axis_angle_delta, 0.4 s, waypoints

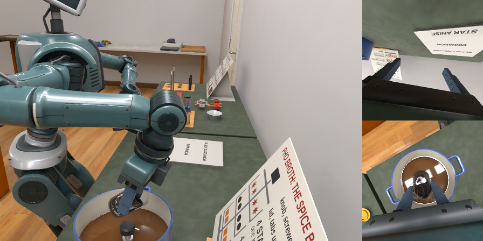R 169 -554 180, -28 20 -94, 60 80 -1, 45. L 366 -51 116, 48 -72 -50, 83 56 1, 108. Base. Camera 100 -1020 531, 32 88 -36, 95 -32 4

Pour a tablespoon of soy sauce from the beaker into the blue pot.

right position: 0.0 0.0 -0.7; rotation: 0.60 0.80 0.00 15.0; gripper: 3.8
left position: 0.0 0.0 0.0
base: 0.0 0.0 0.0
